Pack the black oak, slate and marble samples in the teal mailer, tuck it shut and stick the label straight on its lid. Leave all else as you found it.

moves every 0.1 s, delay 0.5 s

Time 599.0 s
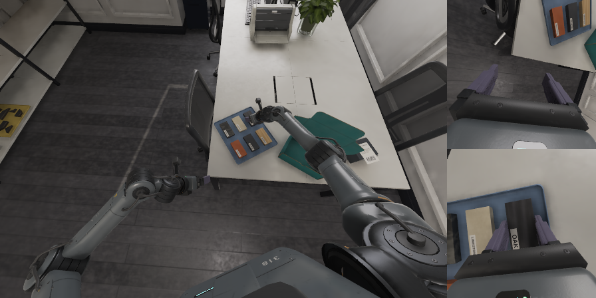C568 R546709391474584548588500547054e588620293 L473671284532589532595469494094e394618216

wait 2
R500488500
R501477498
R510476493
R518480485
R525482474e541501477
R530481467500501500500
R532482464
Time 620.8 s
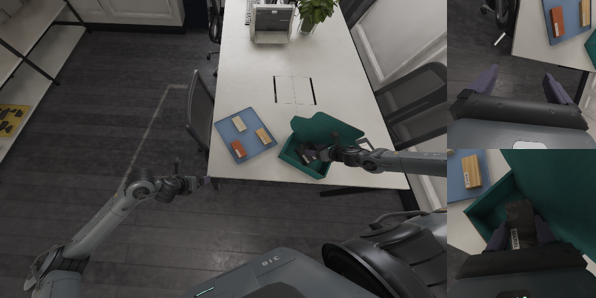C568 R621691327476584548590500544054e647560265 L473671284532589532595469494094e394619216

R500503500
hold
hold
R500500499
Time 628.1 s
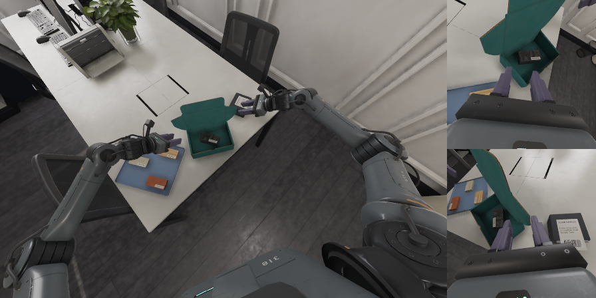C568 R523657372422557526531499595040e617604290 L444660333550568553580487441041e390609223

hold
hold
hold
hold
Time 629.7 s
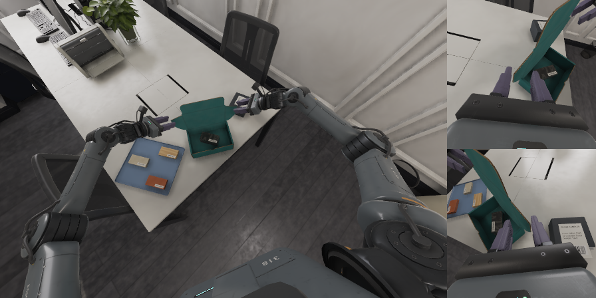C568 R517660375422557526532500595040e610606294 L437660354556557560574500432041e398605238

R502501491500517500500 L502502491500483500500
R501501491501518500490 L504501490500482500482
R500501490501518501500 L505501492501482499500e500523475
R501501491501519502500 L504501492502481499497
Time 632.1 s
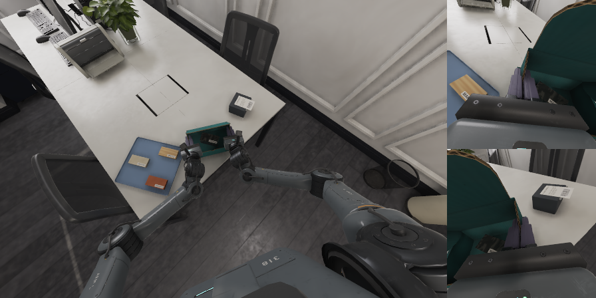C568 R509678353481533592598501520007e593636271 L455678339471534590595499531007e422635225

hold
L500501501
hold
hold
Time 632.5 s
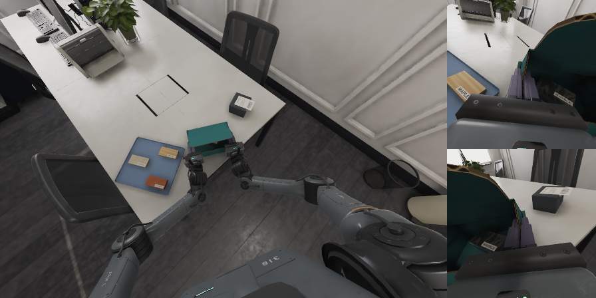C568 R510686350479518596598501521007e588640266 L456687335471519594596499529007e430639223

hold
L504500487499504499500
L507500474497508499500
L504501472496513500500
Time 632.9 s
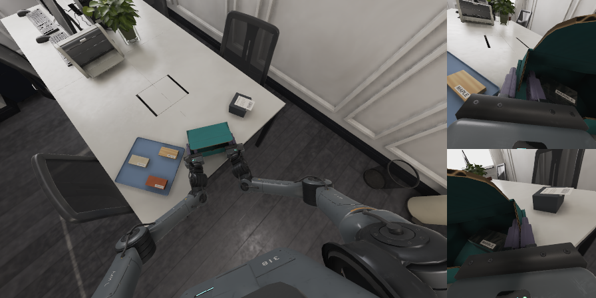C568 R510687349478516596598500522006e587640265 L456688335472517594596500529024e431639223

L502501479496516499476
L504500482494513497500
L510498482491510496500
R499502500499500499500 L520494483487506494500
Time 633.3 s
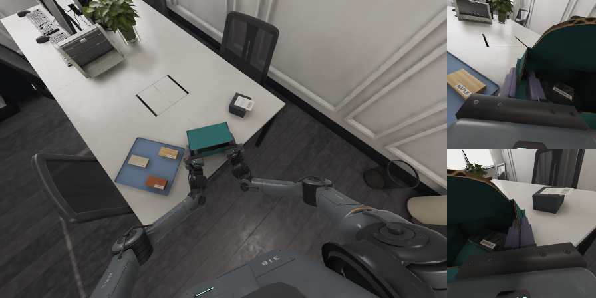C568 R510687349478516596598500522006e587640265 L457688331476519595597500525024e429639221

L527489483484503493500
L534484484483501493500
L536481485483500493500
L538477489482499495500
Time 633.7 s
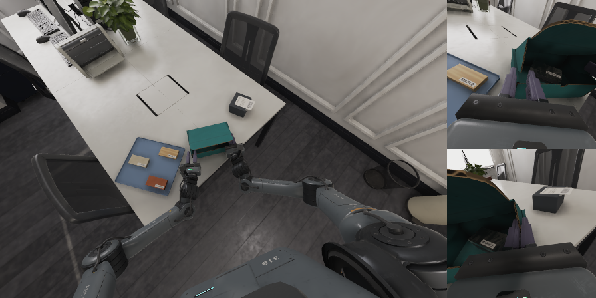C568 R510687349478516596598501522006e588640266 L459688322495527596600498506024e413635214

L540473492481498497500
L541469499482499499500
L539467506483502502500
L533468515485506505500
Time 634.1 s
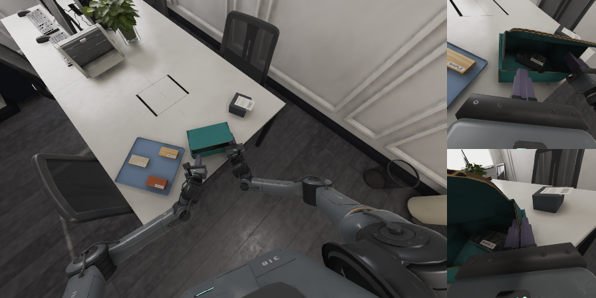C568 R510687349479516596598501522006e587640265 L474681313503552585599488504000e406631212

L528472522486510507500
L521479526489513507500
R499502501499500499517 L514487526492513506500
L507501518495509504500
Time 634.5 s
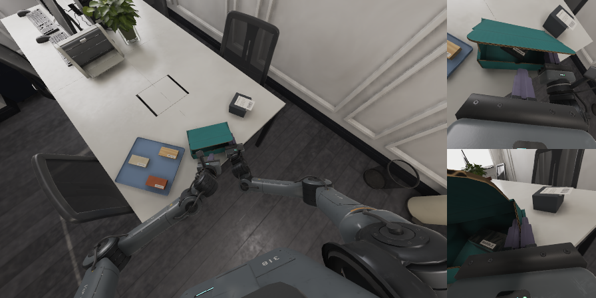C568 R510687349479516596598501522006e587640265 L491668313503573569599488507000e420637218

L503512508498505502500
L500510502
R498500500 L499504500
hold
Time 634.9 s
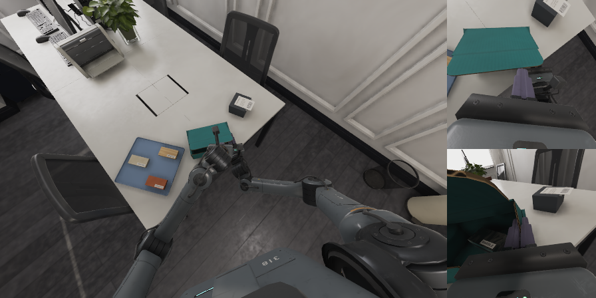C568 R510687349478516596598500522006e587640265 L501659322506583556600497494000e444643221

hold
hold
hold
R503500487499496500500
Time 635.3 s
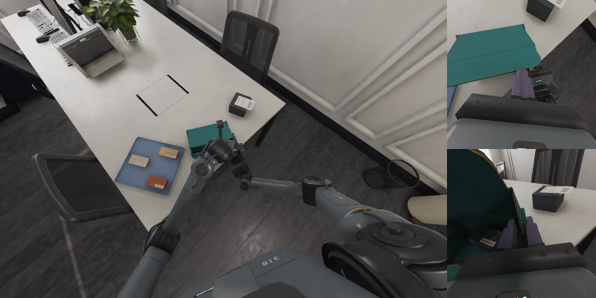C568 R510688349479517596598500522023e587640266 L502661325507585552599500487000e452642225

R506500475498492499500
R510501474496487498500
R510500481496484499476
R513499486496486499500
R515499488496488500500
R516498497496487501500
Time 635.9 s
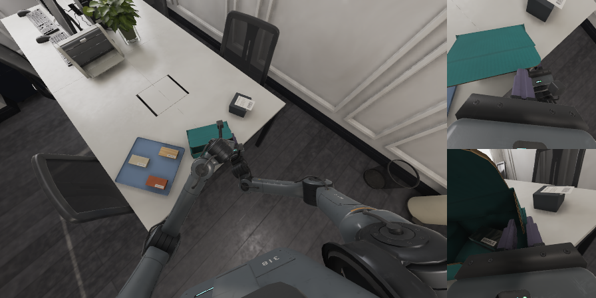C568 R511688345475518595597500526023e593639264 L502661325507585553599500487000e451642225

R516498509495485500500 L500501501
R512497521493483500500
R507499528492482499500
R502501534493482497500
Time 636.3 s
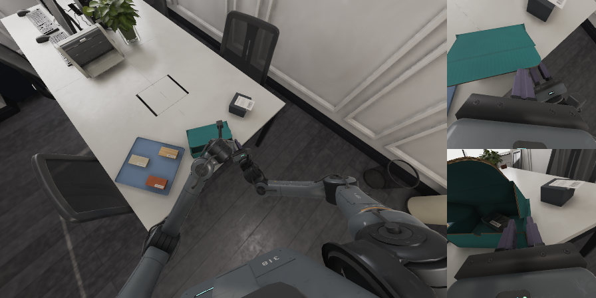C568 R515688338459524588590500543023e606633266 L502661325507585552599500487000e451642225

R499502539493483496500
R494504544493484493500
R491506547493485490500
R486506545493487488500
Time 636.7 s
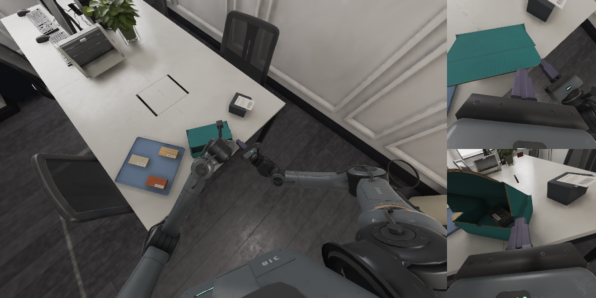C568 R521687340441530574579505561000e619620272 L502662325507585552599500487000e451642225

R483506540494489486500
R481505533494490484500
R480503525495491483500
R481500518495492483500
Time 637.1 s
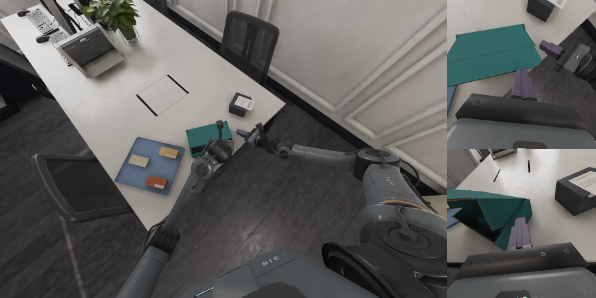C568 R520689360426544551559507580000e615610287 L502662325507585553599500487000e451642225

R481500511495493483500
R482500504496493485500
R483502499497494488500
R490502498498497493500
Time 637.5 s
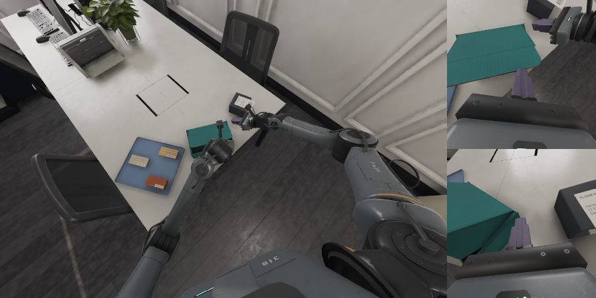C568 R514691375429560535547505588000e601607298 L502661325507585553599500487000e451642225

hold
hold
hold
R500500500
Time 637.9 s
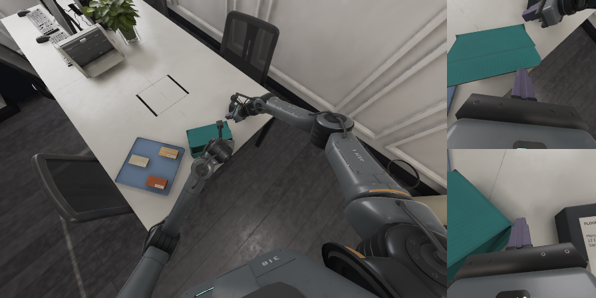C568 R505691380442578523537501593000e581600308 L502661326507585553599500487000e451642225

R497502500
R491507499
R487511498500499500500
R486511498
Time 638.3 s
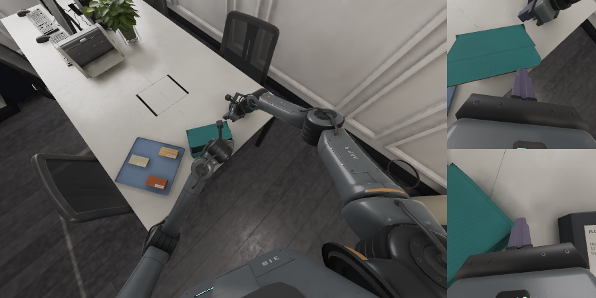C568 R503691380446582520535500594000e576598309 L502661326507585553599500487000e451642225

R490508499 L499505502502499500500
R495504500 L499512503507499499500e480500497
L499518503509499499500e472499497
L498522500508499499500e471497499
L498524501507500499500
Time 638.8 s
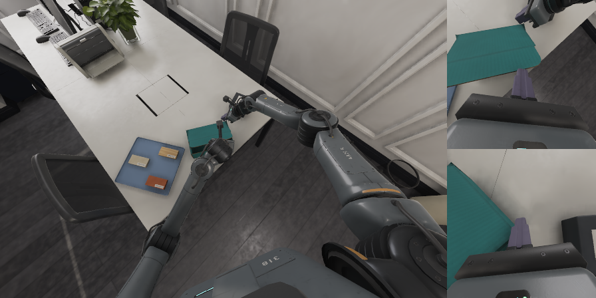C568 R499695379446582519534500594000e569601308 L502661326507585553599500487000e451642225

L497525503507500499500
L497525506507499499500
L497523507507499499500
L497522506507499499500
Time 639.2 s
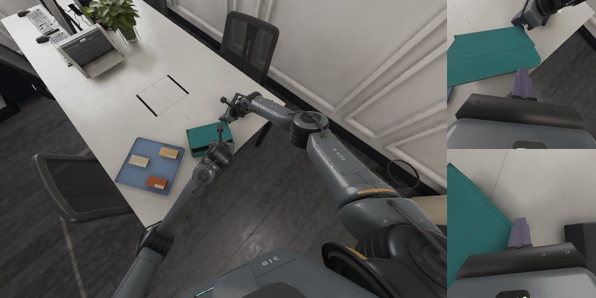C568 R497695380446582520534499594000e567601308 L502665326507580559599500488000e444641224

L496521507506500500500
L496520509502500500500
L495519512496499500500
L496516512491499501500
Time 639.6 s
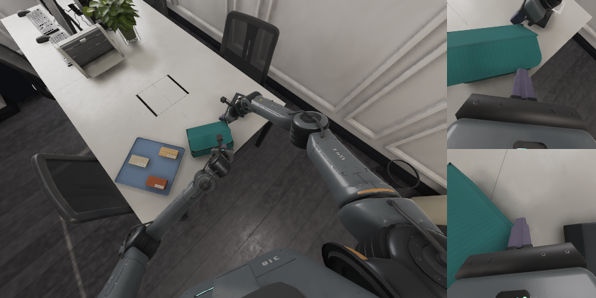C568 R497695380446582520534499594000e567601308 L502674325509573567599500487000e433639224

L496511510488500502500
L497505507489500501500
L498502503
hold
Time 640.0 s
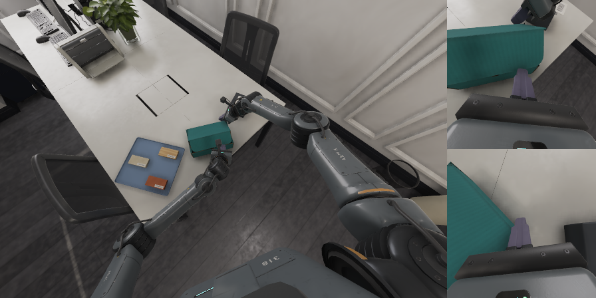C568 R497695380446582520534499594000e567601308 L501684329509569572599500487000e433638227

hold
R505497503
R509490507499499500500
R506482502500496500500
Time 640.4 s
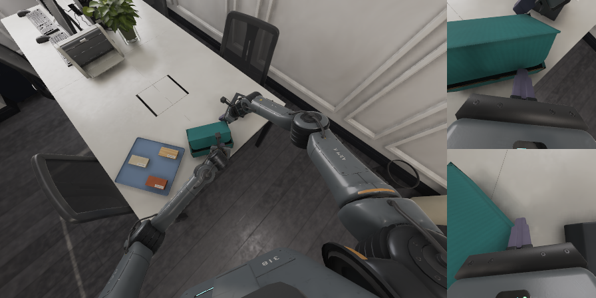C568 R497695380446582520534500594000e567601308 L500688333508578562599500488000e439638229

R497477491500492500500
R492472478500488500500
R490469469500486500500
R493469464500486500500
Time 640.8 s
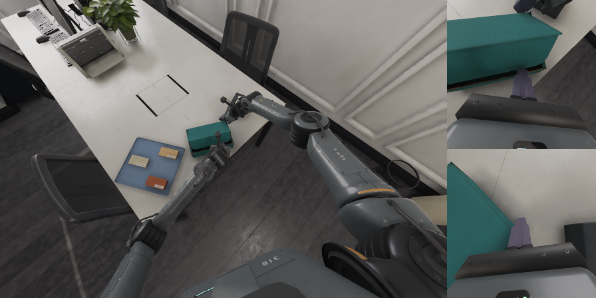C568 R498694381446582519534500594000e567599309 L500688333508579561599500488000e439638229

R495472461499486500500
R497480464499489500500
R497489469500492500500
R499500478500495500500
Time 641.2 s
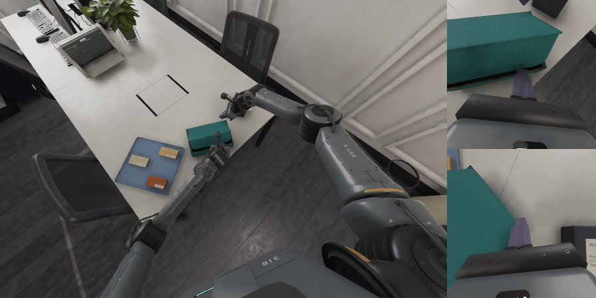C568 R497683375444582512521500598000e578592311 L500688333508579561599500488000e439638229

R501508488
R501511493
R501508495 L499501502
R501508495 L499502503
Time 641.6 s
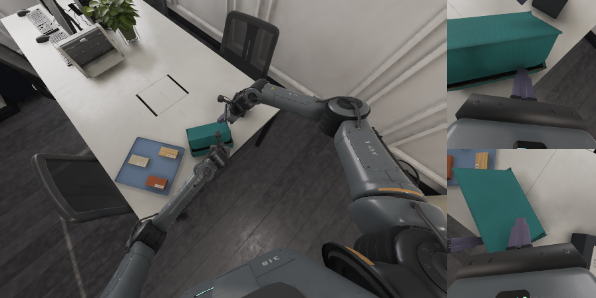C568 R495673361443582503504500600000e586588311 L500688333508579561599500488000e439638229

R502510494 L499502504
R502512494 L499501503
R502512494 L499500503
R501512495 L500499502
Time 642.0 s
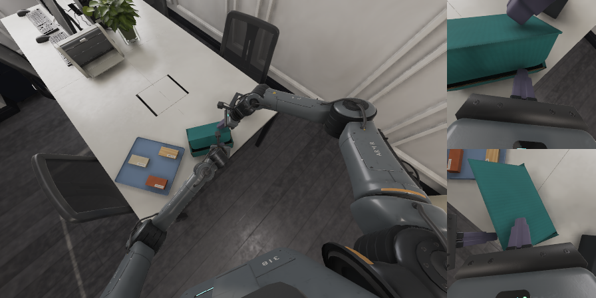C568 R495675354443582500500500600000e589589310 L500688333508579561599500488000e439638229

R501512495 L501499501
hold
hold
L500497502
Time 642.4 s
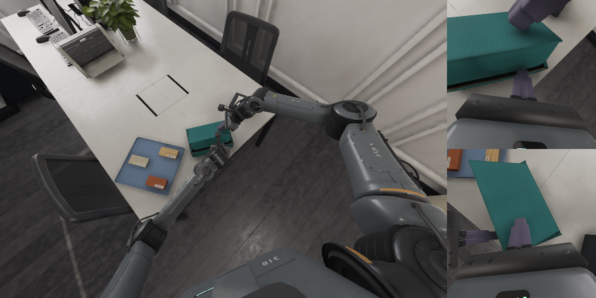C568 R496678352442582500500499600000e590591309 L499689334508579561599500488000e440638229

hold
L499497500
L498494492
R501506498 L495491484e490505486
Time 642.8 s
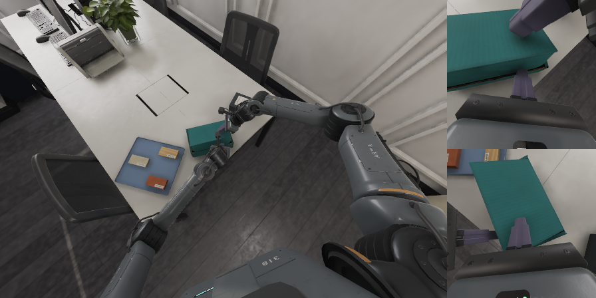C568 R496681351442582500500499600000e590591309 L500690333508579561599500488000e440638229

R501508498 L487486478500500501500e485506480
R501510497 L481480477
R501512497 L478478481
R501514497 L481481484
R501515498 L489489491
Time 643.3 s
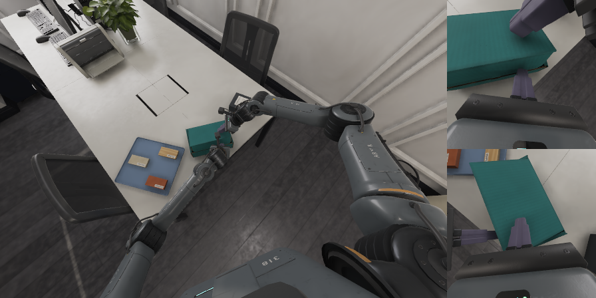C568 R496681351443582500500500600000e590592309 L499689332508579561599499488000e439638228

R500515498 L496497497
R500515499
R500514500
R500509500
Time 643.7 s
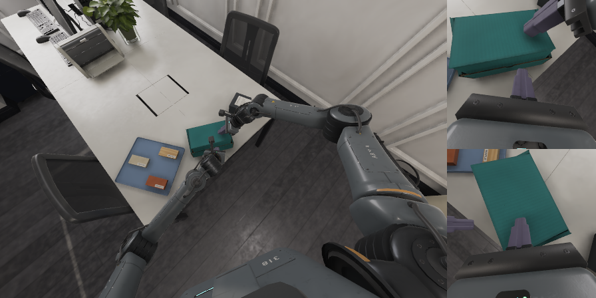C568 R496684350443582500500500600000e590593309 L492681323507579561599500488000e431641219

hold
hold
hold
R503490500 L493494498501500500500
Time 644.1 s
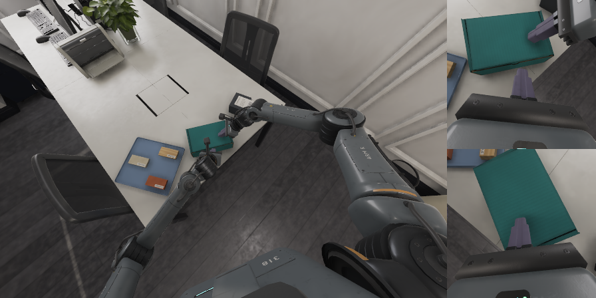C568 R496690349443582500500500600000e588596308 L489678321507579561599500488000e429641216

R506476501500501500536 L487489498504501502500
R512471506500506503500 L486492503511505506500
R520475511499513506500 L487495510517509510500e454473516
R531477518497521510500 L482494514520514513500e456470515
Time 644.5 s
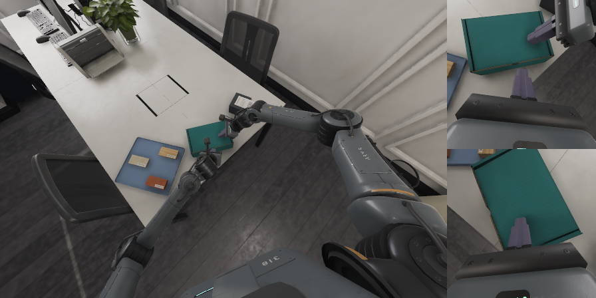C568 R496692349442582500500500600000e587597308 L489678321507579561599500488000e429641216

R538477525494527514500 L480489517520520513500
R542479530491529518500 L475483521517525510500
R539480533488528521500 L472477524511528506500
R537481535485525523500 L470472524502528502500
